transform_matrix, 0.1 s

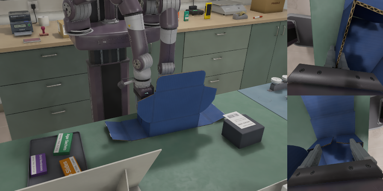R 422 -21 86, 2 0 -100, -100 5 -2, 82. L 355 121 17, 1 0 -100, 100 -6 1, 7. Base. Camera 1343 -424 689, -81 36 -46, 40 92 1
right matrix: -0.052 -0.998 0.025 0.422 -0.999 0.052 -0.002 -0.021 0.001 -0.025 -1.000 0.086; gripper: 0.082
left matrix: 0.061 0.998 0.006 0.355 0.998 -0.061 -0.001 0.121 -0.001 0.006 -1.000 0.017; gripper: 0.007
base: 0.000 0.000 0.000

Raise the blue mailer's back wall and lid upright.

right matrix: -0.049 -0.999 0.006 0.422 -0.999 0.049 -0.002 -0.022 0.001 -0.006 -1.000 0.080
left matrix: 0.062 0.998 0.005 0.356 0.998 -0.062 -0.001 0.121 -0.001 0.005 -1.000 0.016; gripper: 0.005
